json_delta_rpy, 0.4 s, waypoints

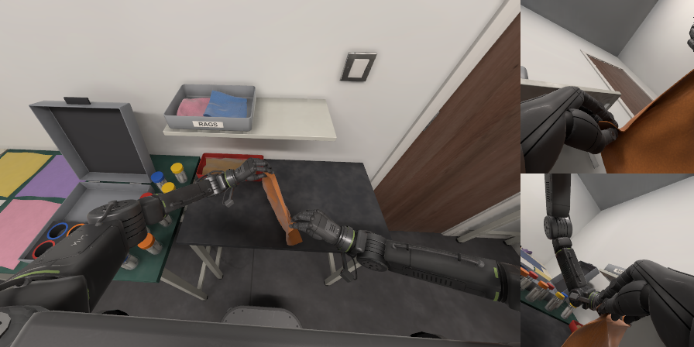R 361 -78 198, 33 75 -57, 23 52 82, 0, tips 11 38 105, 19 42 105, 1 41 107, -10 38 102, -23 40 92. L 548 -4 197, 26 -90 -34, -10 32 -94, 0, tips 14 -37 102, 19 -46 105, 4 -44 104, -11 -41 102, -23 -42 91. Base. Camera 130 3 709, 63 4 -78, 6 -100 0

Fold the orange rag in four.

{"right": {"position": {"x": -12.3, "y": 36.5, "z": -30.8}, "rotation": {"roll": -0.1, "pitch": 0.1, "yaw": 0.0}, "thumb": {"thumb_x": 4.5, "thumb_y": 25.0, "thumb_z": -11.8}, "index": {"index_x": -3.1, "index_y": -14.4, "index_z": -6.9}, "middle": {"middle_x": 2.5, "middle_y": -9.5, "middle_z": -4.6}, "ring": {"ring_x": 0.0, "ring_y": 0.1, "ring_z": 0.1}, "little": {"little_x": 0.1, "little_y": 0.0, "little_z": 0.0}}, "left": {"position": {"x": -11.9, "y": 37.2, "z": -30.7}, "rotation": {"roll": 10.6, "pitch": 2.8, "yaw": -0.1}, "thumb": {"thumb_x": 0.9, "thumb_y": -13.6, "thumb_z": -6.9}, "index": {"index_x": -2.6, "index_y": 10.6, "index_z": -4.4}, "middle": {"middle_x": 0.1, "middle_y": 3.8, "middle_z": -1.9}, "ring": {"ring_x": 0.0, "ring_y": 0.1, "ring_z": 0.0}, "little": {"little_x": 0.0, "little_y": -0.6, "little_z": 0.1}}, "base": {"forward": -0.1, "left": 0.0, "turn_left": 0.0}}
